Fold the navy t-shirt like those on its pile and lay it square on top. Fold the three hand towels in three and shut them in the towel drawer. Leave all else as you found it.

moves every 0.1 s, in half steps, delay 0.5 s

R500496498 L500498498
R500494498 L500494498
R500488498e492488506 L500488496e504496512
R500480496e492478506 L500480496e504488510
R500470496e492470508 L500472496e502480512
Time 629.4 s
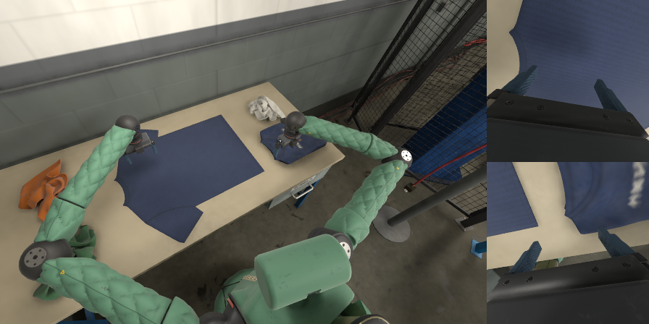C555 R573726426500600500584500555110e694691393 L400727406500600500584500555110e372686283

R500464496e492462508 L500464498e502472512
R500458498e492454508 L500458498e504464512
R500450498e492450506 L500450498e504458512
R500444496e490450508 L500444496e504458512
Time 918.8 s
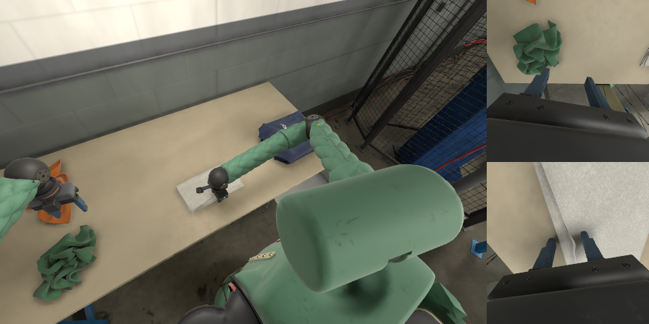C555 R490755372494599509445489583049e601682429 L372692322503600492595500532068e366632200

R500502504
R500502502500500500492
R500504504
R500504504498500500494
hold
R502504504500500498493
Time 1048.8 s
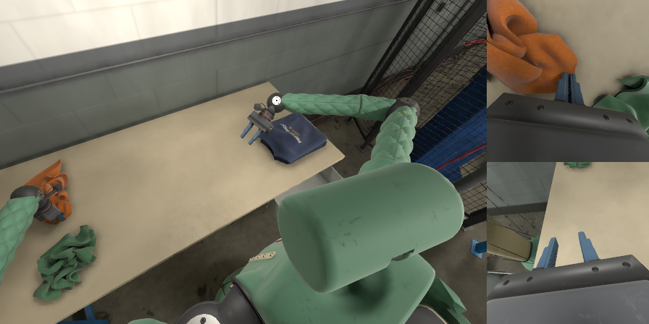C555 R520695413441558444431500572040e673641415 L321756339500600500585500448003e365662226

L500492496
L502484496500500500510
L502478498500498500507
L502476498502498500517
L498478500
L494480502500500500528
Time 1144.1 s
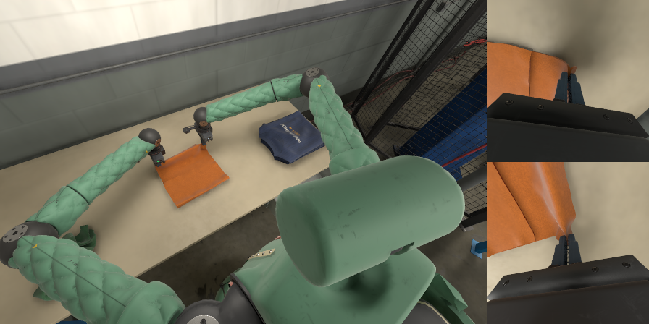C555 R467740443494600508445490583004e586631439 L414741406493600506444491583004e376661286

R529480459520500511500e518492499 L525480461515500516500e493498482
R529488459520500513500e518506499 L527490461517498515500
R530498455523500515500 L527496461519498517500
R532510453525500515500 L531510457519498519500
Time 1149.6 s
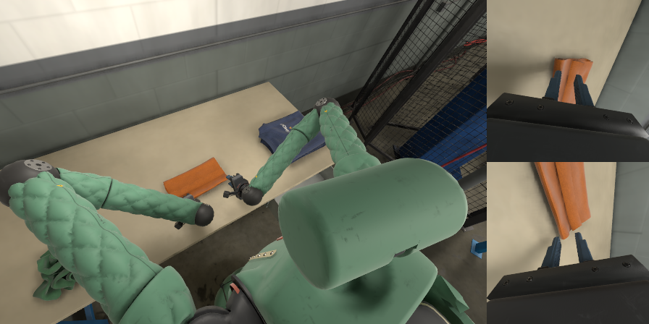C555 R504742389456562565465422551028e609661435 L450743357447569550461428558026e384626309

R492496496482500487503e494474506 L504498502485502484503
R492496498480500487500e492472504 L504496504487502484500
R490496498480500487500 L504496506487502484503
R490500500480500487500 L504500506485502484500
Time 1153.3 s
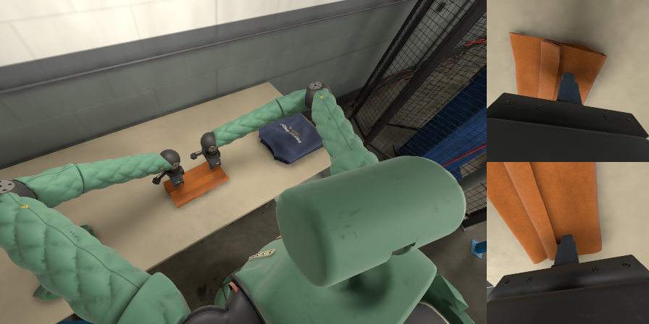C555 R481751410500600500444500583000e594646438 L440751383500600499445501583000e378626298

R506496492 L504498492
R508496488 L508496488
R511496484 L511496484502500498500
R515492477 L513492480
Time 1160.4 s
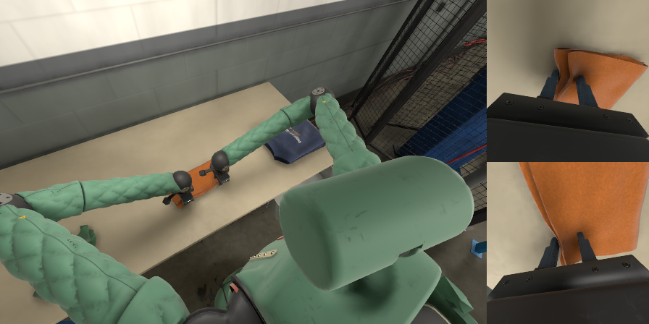C555 R490755394493599510445488582036e599652437 L451755367494599510445488583035e375631293

R500504502 L498504500
R500504502500502500495 L498504498498500500495
R500504502 L498504498
R500506502500500500493 L500506498498500500493
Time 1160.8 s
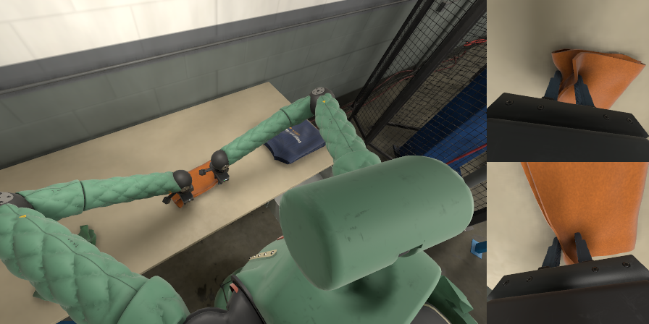C555 R490755395493599509445488582027e599652437 L451755367494599510444488582026e375631293

R500504502 L498504498
R500504502500500498494 L498504498500500500493
R500506502500500498494 L498504500500500500493
R500504502 L498504498498500500495
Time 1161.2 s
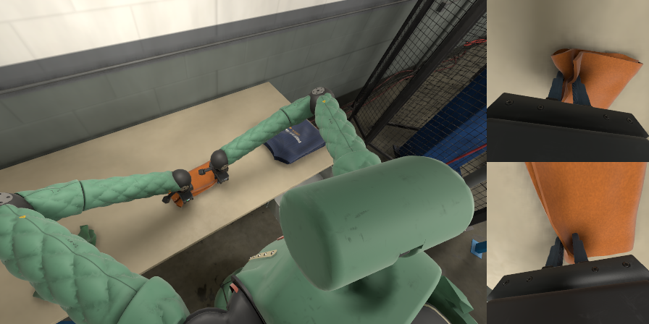C555 R489755395494599510445489582018e599652437 L451755368494599510444489582018e375631293

L498504498498500500495
L498504498500500500495
hold
hold
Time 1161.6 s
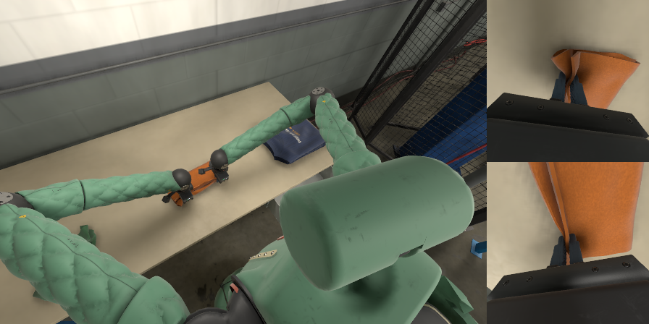C555 R489755396493599510445488583008e599652437 L450755368494599510444488582011e375631293

R502498500 L498498500
R500490502 L496490502
R496476506502500502500 L494476506502500502500
R494458508504500504500 L492460508504500504500
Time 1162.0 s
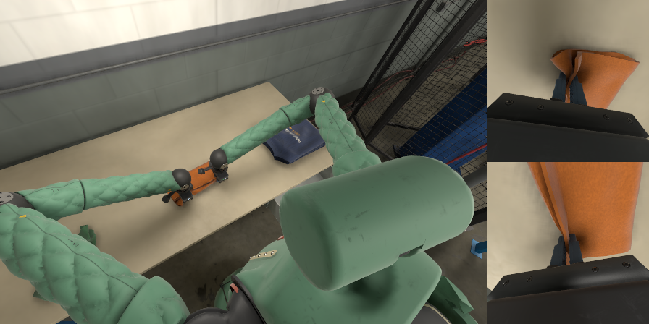C555 R489755396494599509445489583008e598652437 L450755369494599510444489582010e375631293

R496436508506500504500 L490440510504500504500
R496422506508500504500e502460506 L492424510506500504500e498454494
R498414502e502452506 L494412506
R500408502 L498406500502500504500
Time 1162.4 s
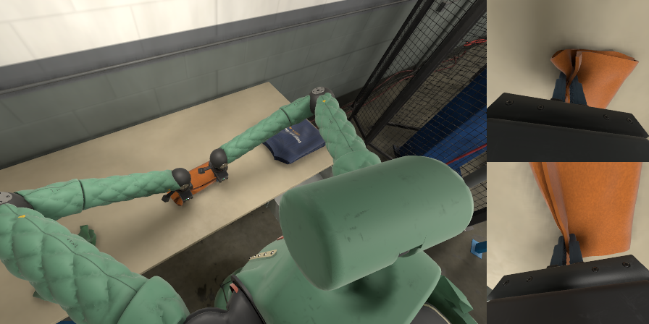C555 R488754396494599509445489583008e599651437 L450754369494599510444489582009e375630293

R500406500 L500404498
R500404498 L500404496
R502406496e506454502 L500406496e501448484
R504406494e506452502 L504406494e501448482
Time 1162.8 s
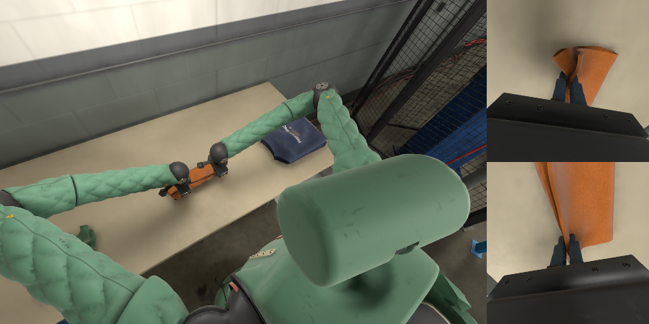C555 R487742398491599513445484582008e601645438 L448743372492599513445485582009e374623290

R510406488e508454500 L508406488e501452480
R513410482e508460500 L513410480e499456476
R517414475e508462498 L515414475e501458478
R519420473e508466498 L517420471e501462478
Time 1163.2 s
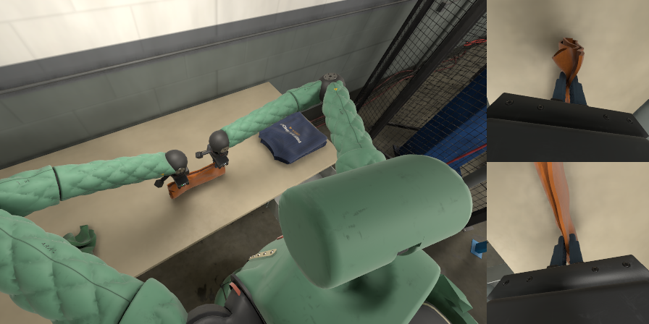C555 R487723398491599514445483582008e604634439 L448723372491599514445483582009e373611285

R517436473e504472498 L515436473e501470482
R513452480 L513450480e502480488
R508468488 L508468486e502490494
R506480492 L506480492e500494498
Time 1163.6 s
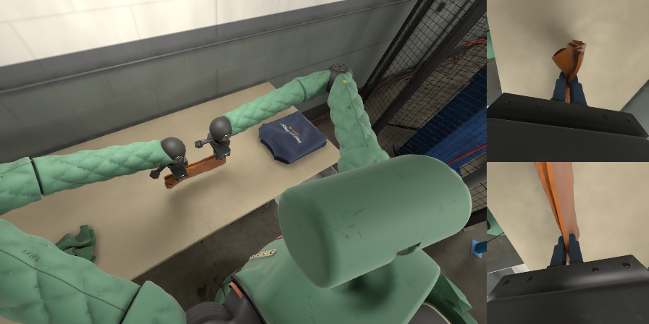C555 R489703396490599514445483582008e607624439 L449703370491599514445483582009e373599280

R504490494 L504490496
hold
hold
hold
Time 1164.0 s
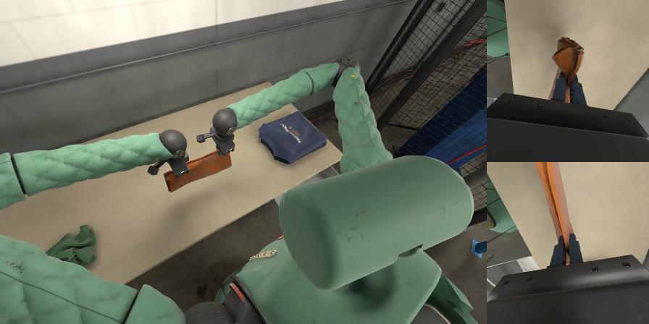C555 R492689391490599514445483582008e609616438 L453689365491599514445483582009e373591275

hold
B500500498
B500500491
B500500481
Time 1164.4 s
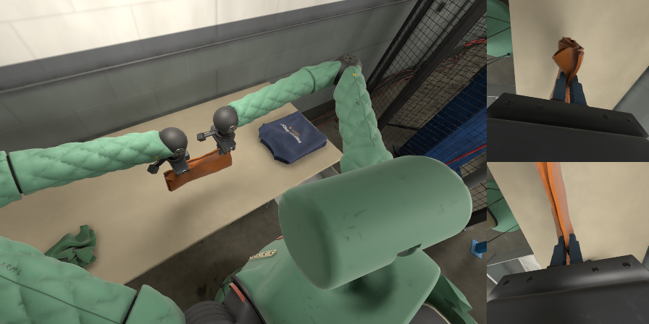C555 R493687390491599514445484582008e609615438 L453687364491599514445484582009e374589274

B500500471
B500500463
B500500454
L502496498 B500500445
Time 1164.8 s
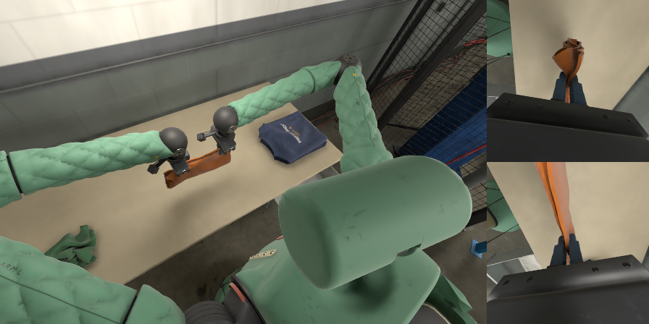C555 R493687390491599514445484582008e609615438 L454687364491599514445483582009e374589274

B500500438
B500500431
B500500426
B500500421
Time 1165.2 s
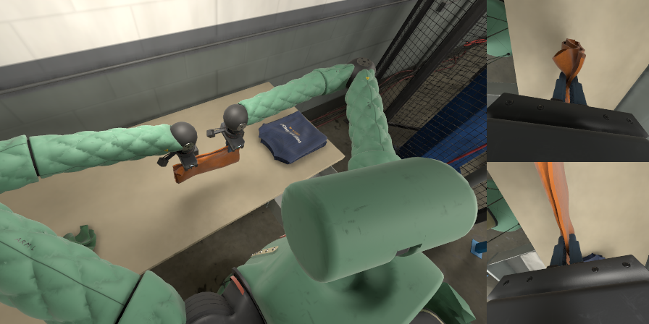C555 R504687395492599514452484586008e624615433 L462687372492599514452483586009e376589289

B500500419
B500500418
B500500418
B500500419
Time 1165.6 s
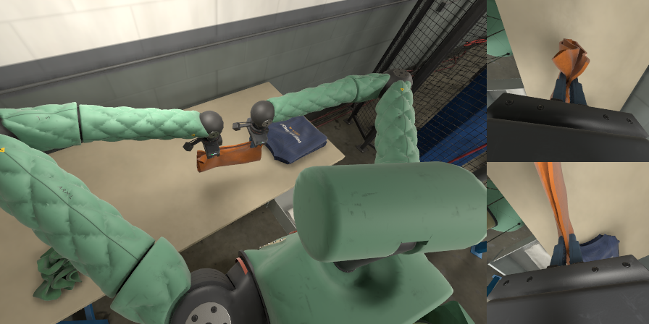C555 R530687402495599516468484593008e655615418 L485687387494599516468483593009e385589320

B500500422
B500500427
B500500429
B500500436
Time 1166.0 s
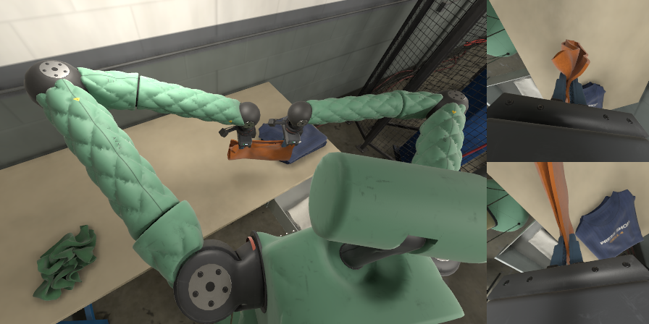C555 R566687405498599516491484598008e691615390 L518687400498599517491483598009e405589359

B500499445
R498496498 L496498498 B500499451
B500500460
B500500470
